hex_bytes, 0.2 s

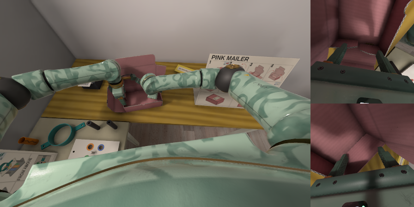R 4 534 377, 11 88 46, 19 -47 86, 81. L -187 521 323, 0 100 -1, 17 -1 -99, 79. Base. Head -8 62. Camera 1379, 0 88 47, 100 0 0

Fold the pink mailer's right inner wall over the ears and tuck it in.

81F80280A7FE85573D46380080080080080080047C800800800800800
